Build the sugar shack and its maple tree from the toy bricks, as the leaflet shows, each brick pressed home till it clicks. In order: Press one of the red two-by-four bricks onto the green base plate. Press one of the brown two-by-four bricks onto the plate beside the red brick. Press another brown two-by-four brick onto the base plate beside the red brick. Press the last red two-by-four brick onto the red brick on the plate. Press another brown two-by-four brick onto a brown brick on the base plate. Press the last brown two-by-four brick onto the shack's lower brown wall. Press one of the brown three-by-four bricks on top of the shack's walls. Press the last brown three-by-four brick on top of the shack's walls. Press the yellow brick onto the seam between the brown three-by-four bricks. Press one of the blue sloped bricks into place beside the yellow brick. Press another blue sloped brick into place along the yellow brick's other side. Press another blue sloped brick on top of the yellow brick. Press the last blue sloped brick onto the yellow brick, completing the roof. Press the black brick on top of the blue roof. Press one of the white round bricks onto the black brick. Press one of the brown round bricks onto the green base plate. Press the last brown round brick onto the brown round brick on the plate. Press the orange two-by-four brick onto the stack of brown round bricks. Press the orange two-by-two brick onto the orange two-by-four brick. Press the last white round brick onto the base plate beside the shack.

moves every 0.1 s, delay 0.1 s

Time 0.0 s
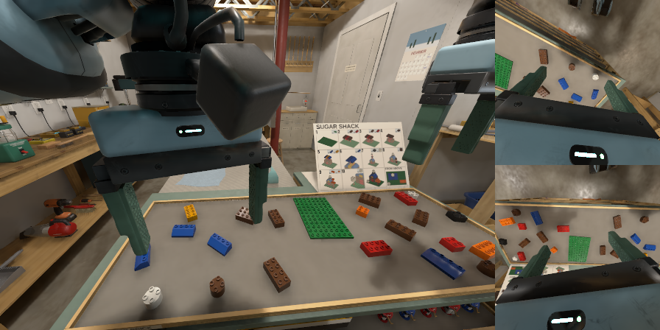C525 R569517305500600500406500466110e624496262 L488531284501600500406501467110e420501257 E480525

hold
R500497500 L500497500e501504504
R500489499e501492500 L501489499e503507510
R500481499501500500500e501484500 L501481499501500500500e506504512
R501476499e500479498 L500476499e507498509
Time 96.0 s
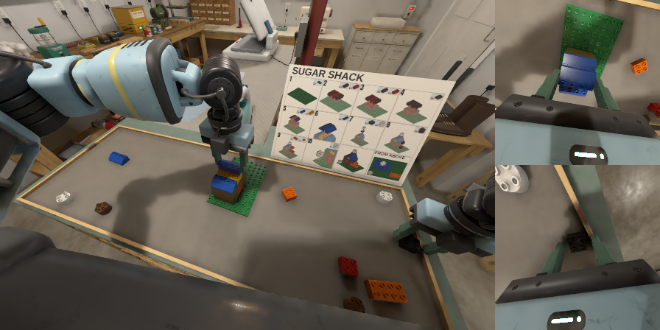C549 R599601281500600500584500445052e642539218 L489580325500600500593500462062e413525310 E510549

R500500500 L501501502
L499501502
L498501501
L498501500
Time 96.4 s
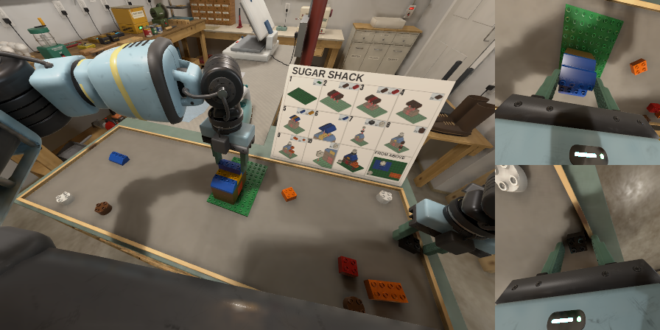C549 R599602281500600500584500445052e642539218 L489580325500600500593500462062e413525311 E510549

L499501499e498497499
L500502498
L500507499
L501513500
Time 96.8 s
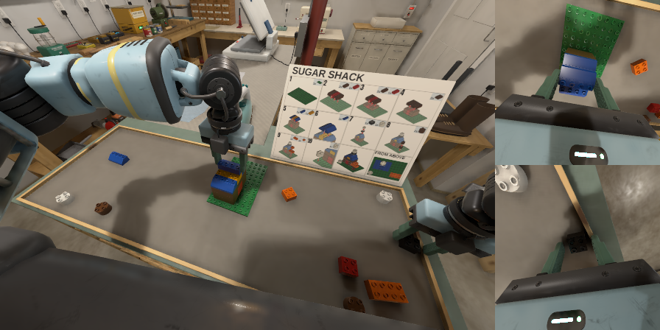C549 R599602281500600500584500445052e642539218 L489580325501600500593500463062e413524310 E510549

L501515501499500500500
L501515501
L500515501
L500513501
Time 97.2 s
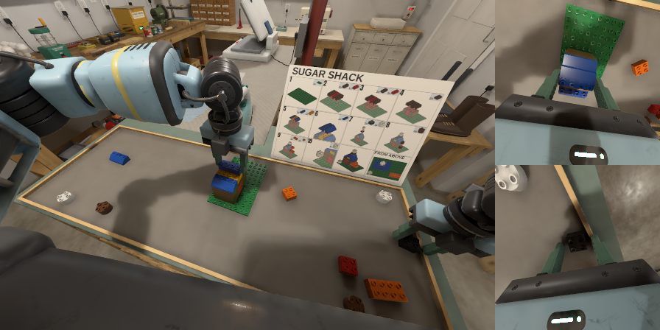C549 R599602281500600500584500445052e643539219 L489581326501600500593500463063e414525311 E510549

L500507500
L500501500
L501500500
hold
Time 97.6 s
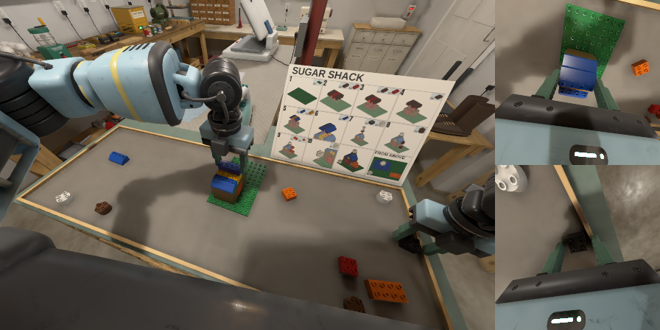C549 R599602281500600500584500445052e643539218 L489581325501600500593499463062e413525310 E510549

hold
L500500500
R500500500500500500460 L500500500500500500514
R500500500500500500460
R500500500500500500460
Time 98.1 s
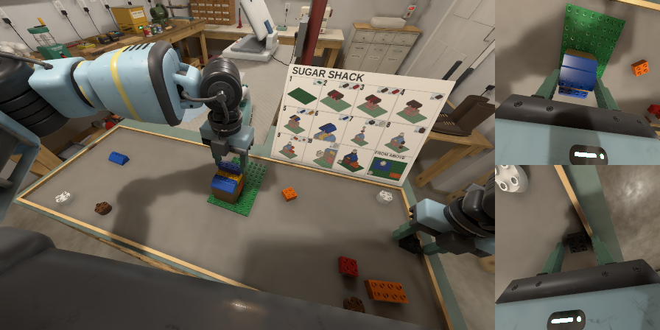C549 R599601281500600500584500445048e642539218 L489582325501600500593500463069e413525310 E510549

R500501500500500500467
R500499500 L500497500
R500492500 L500485500
R498484500 L498475500500500500507
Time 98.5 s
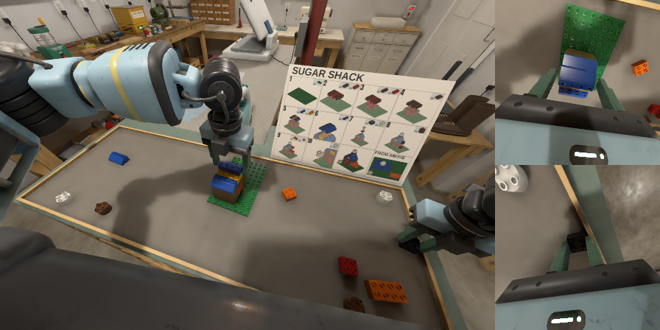C549 R599601281500600500584500445031e643539218 L489581325501600500593499463076e413525310 E510549

R489481503500499500500e498491511 L487482503
R478482507499498499500 L473494507
R467479512499497499500 L460500511499500500500
R459476514500496500500 L452502513
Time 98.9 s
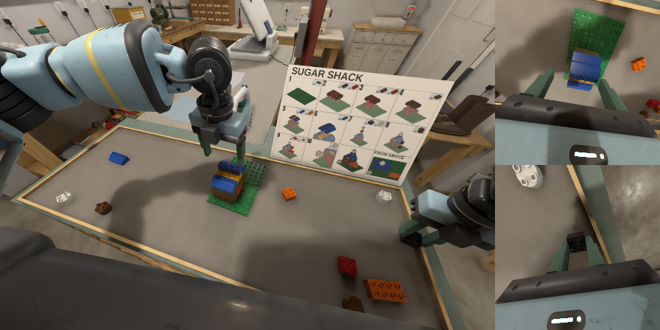C549 R594594283500600500585500447031e641536223 L483574327501600500593500463083e408523309 E510549

R456475515500496500500 L450502513e462504482
R455477515500496500500e481482546 L450503513e463505480
R455478515500496501500e477481545 L450506514e468507480
R454479515500496501500e474483543 L450509514e469508479
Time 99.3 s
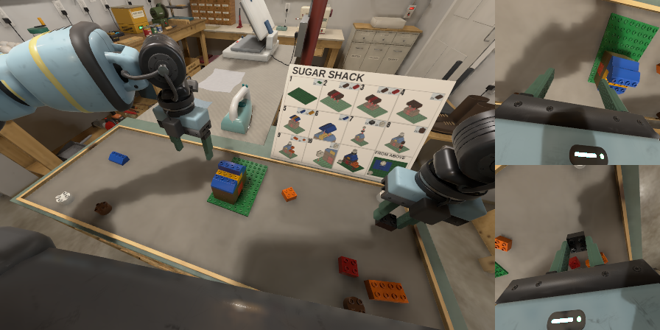C549 R575583289501600500588499452031e635529243 L462575332501600500593499463083e391525301 E510549

R453481516500496500500e470484543 L450510513e472508479
R453482516500496500500e465484541 L450509513
R452484516500496501500 L450509513
R453486516500496501500 L450510514500501501500
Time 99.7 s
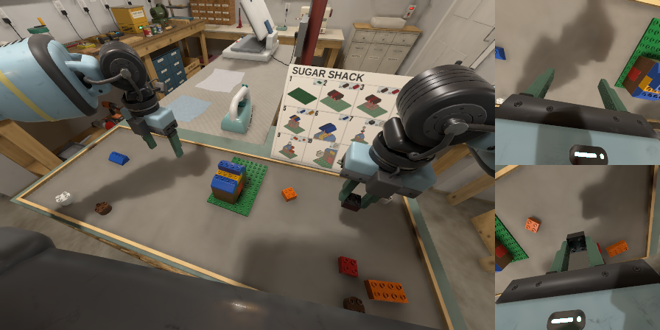C549 R555574297501600500590499457031e622522262 L439579339501600500593499463083e379528291 E510549

R461489513500496500500 L451510514
R471492510 L451511513
R482496506500499501500 L451511512
R490498503500499501500 L451511513
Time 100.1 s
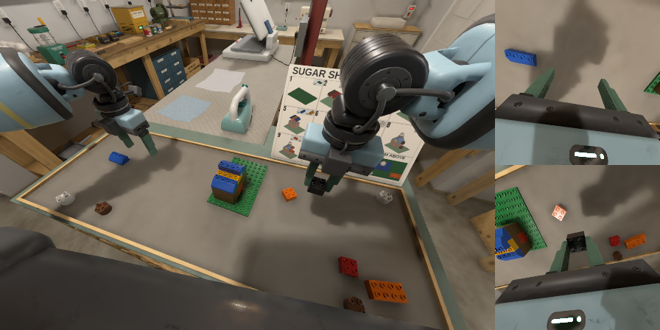C549 R537569303501600500593499462031e608518274 L417584345500600499592499462083e371532283 E510549

R496499502 L452513513
R499500501 L453513513e495503493
L460511511e497500496
L470509508
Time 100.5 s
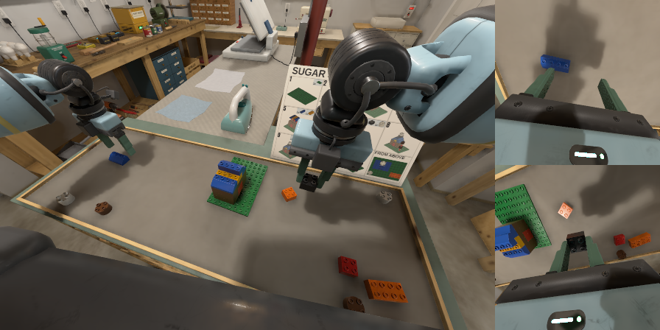C549 R534568304500600500593500463031e605518276 L396589351500600499592499462083e367535279 E510549

L481506505
R500499500 L490502503
L496502501
hold
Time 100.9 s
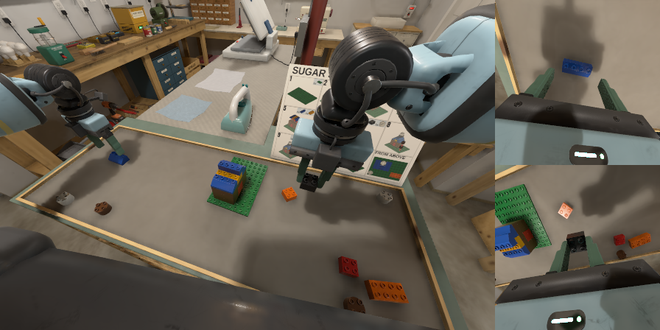C549 R534568304500600500593500463031e605517275 L386591353500600500592500462083e367535279 E510549

L500501500
hold
hold
hold
L501511500
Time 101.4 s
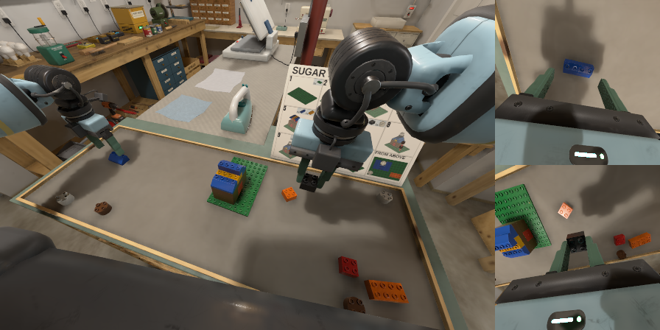C549 R534568304500600500593500463031e605517275 L386592353500600500592500462083e367535279 E510549

L501521499
L500522499
L500516500
L500510501
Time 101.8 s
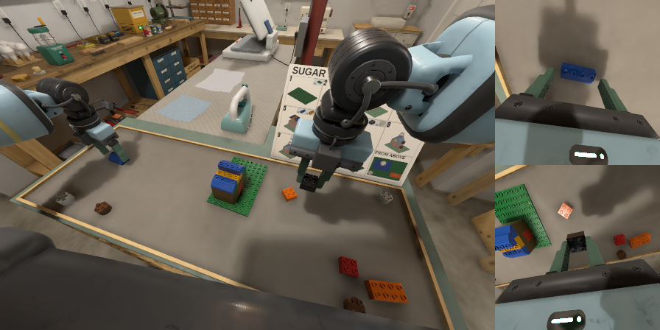C549 R534568304500600500593500463031e605517275 L386600353500600500593500462083e367537279 E510549

L500506500
hold
hold
L500500500500500500460
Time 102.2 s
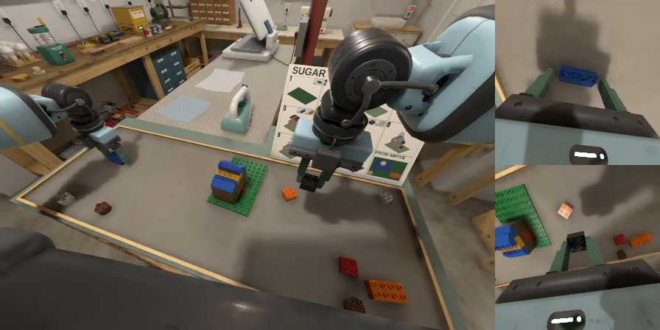C549 R534568304500600500593500463031e605518276 L386602353500600500593500462083e367538279 E510549

L500500500500500500460
L500500500500500500460
L501500500500500500460
L501499500500500500490
